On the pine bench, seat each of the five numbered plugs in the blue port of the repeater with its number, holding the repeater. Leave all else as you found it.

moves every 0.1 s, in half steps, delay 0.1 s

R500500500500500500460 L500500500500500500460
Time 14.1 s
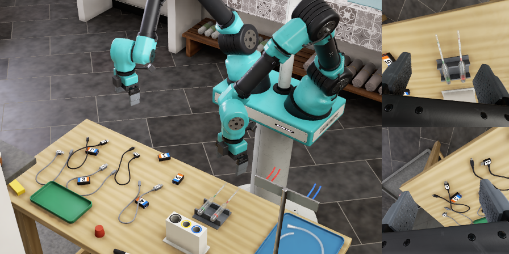C538 R444797673500600499556500417094 L536809592500600500555500417094

R513508490502502501460 L483504502500500500460
R530518476502504504462 L455508504500500500460
R553532458505508509500 L424516507500498500460
R570544444508514515500 L399522512500498500467
R575550438506518521500 L388526513498498499500
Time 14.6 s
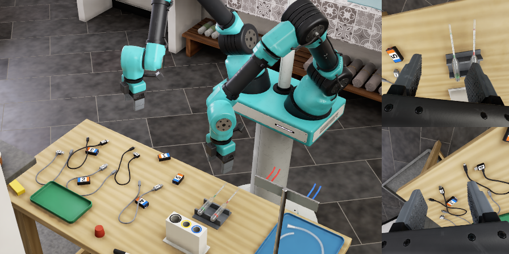C538 R452802666495600503552505414057 L524812594500600500556500417062

R574550439501520524500 L385526514498496499500
R574554439495520522500 L383530512499494502500
R575558438489518519500 L380534513
R574562436483516514500 L385540514502496501500
R574570436478516508500 L389548512502496501500
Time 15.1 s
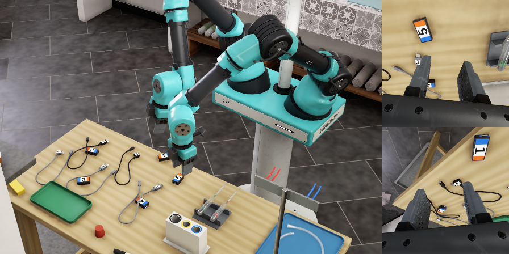C538 R475818647475597502532510406051 L489821598501600500559500420042

R559568450480512502500 L413550508500496500500
R537558471487506497500 L445548507
R517538486493502496500 L473534504
R504516495 L492514501
hold
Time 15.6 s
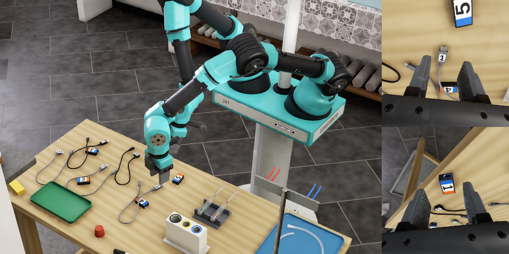C538 R484831640475597494526501404051 L475831600501600500561499421042

hold
hold
hold
R488506495500500500489 L493510496500500500489
R476514491 L485522493
R469526490500502500500 L484536492
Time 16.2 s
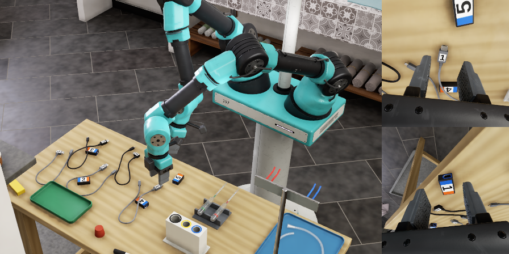C538 R482832639475597493527500404042 L474832599501600500561500421038

R468534489 L484542492
R475532492 L488538493
R488526495 L494528498
R496516499 L498516499
R498512499500500500491 L500512500500500500491
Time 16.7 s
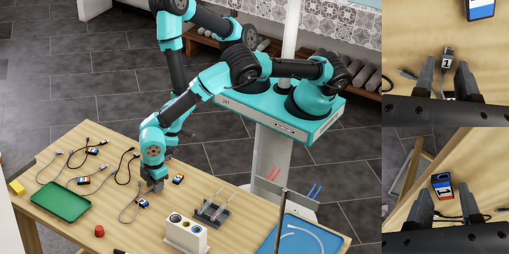C538 R476839637475597494526500403040 L471841598501600500561500421031

R500506500 L500506500
hold
hold
R500500500500500500469 L500500500499500502478
hold
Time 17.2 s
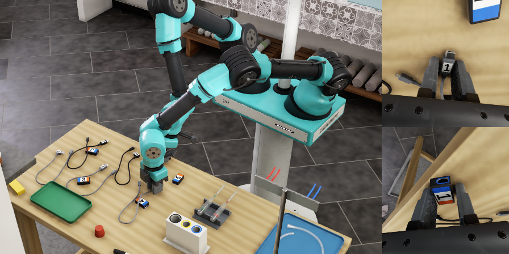C538 R476841637475597494526500403026 L471842598500600500561500421018

hold
hold
R500498500 L500498500
R500488500 L500486500
R500474500500502500500 L500472500503500500500
R497454503500514503500 L500454500
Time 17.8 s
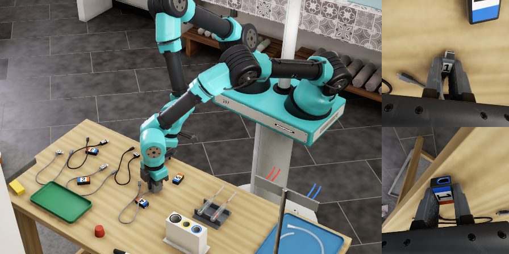C538 R476840637475597494526500403024 L471841598500600499561500421015

R494438508502532504500 L500438503507500498500
R491426511506552505500 L498414512522502495500
R490416515509570505500 L497398519536506494500
R490416518510578500500 L494400526551508498500
R492420519512582495500 L492408532564508504500
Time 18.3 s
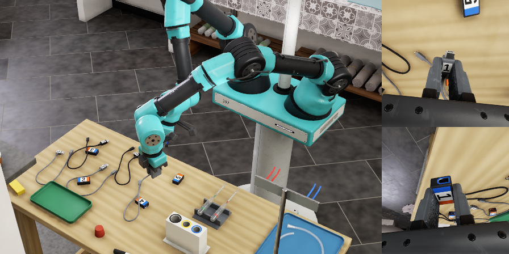C538 R474820640473596509482504402024 L471819601503598519559514420015

R494424516511586486500 L489418535575510513500
R496428515509588479500 L488422537579508527500
R497432513510588469500 L485430537579504540500
R497436510505584460500 L485436534576500550500
R498442506498580452500 L484444531569492557500
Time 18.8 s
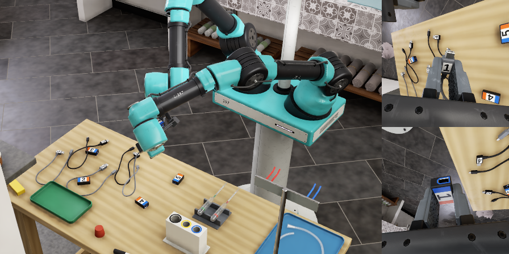C538 R472800645509596527419523446024 L468798611488563577543573447015

R496446502493574445500 L485448527561484564500
R493450496487568437500 L486452523555476569500
R491456492478560432500 L486458520546468570500
R487464487475548440500 L487462518539460569500
R485472480477534455500 L489466519533454569500
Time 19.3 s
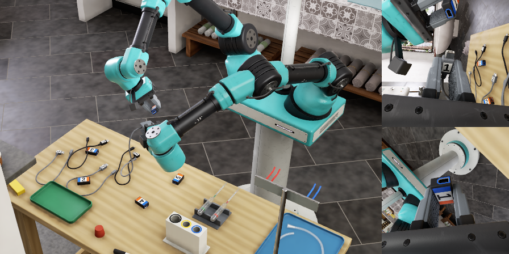C538 R471787644565575493424565492024 L464784618452499587491600496015

R488484483486518473500 L490470518529446568500
R495496493493506489500 L495476519523440563500
L497486519515446551500
L502494520509458536500
R497500500 L503500515506476521500
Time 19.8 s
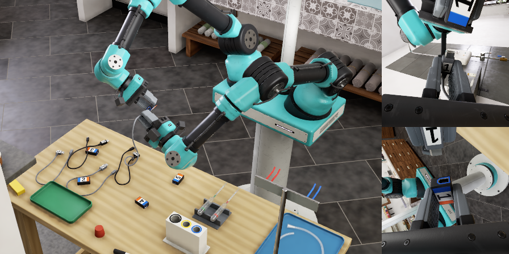C538 R470784641575562478435576493024 L462778623431450553440580497015

L502500507504490508500
R500500500
hold
hold
hold
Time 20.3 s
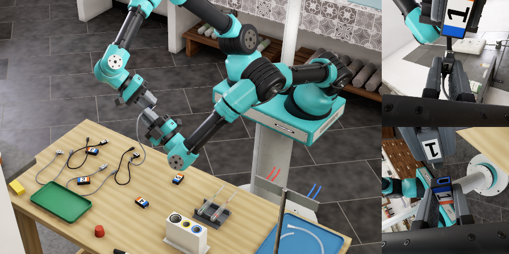C538 R469784642575562478435576493024 L462777625431445546435576494015

hold
hold
hold
hold
hold
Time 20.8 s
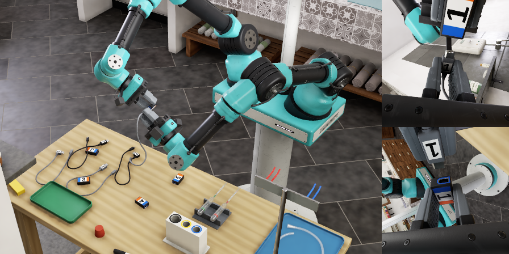C538 R469784642575562478435576493024 L462777625431445546435576494015

hold
hold
hold
hold
hold
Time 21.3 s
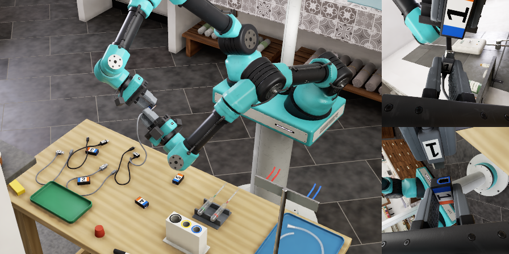C538 R469784642575562478435576493024 L462778625431445546435576494015

hold
L504504508500498500500
L506506515500498503500
L504506517
L504506514500498503500
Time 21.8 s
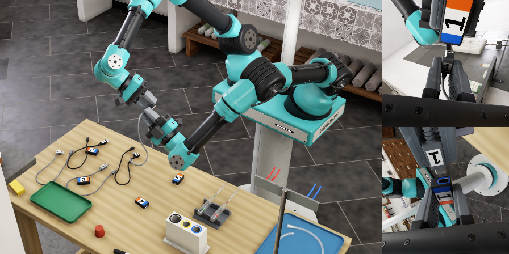C538 R469784642575562478435576493024 L463778627431444546435575494015

L502504510
hold
hold
hold
L500498500500502497500
L497498500
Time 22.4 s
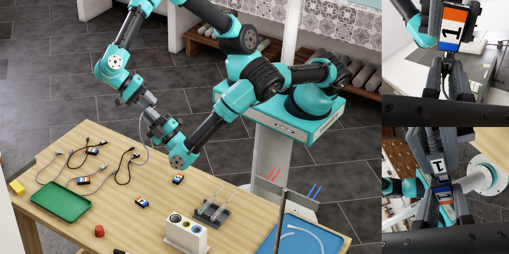C538 R469784642575562478435576493024 L463779628431444545435575494015

L499498502500502497500
L500500503
L500500503
L500500503
L502498504
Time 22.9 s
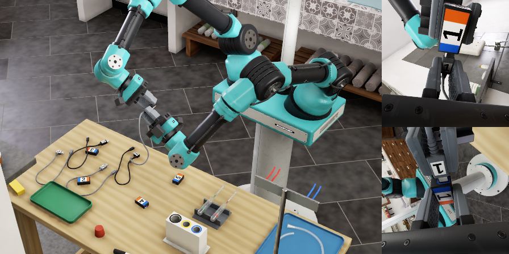C538 R469784642575562478435576493024 L463779629430445546436576494015

L503498505
L503502503
L502504501
L499504502
L497502503
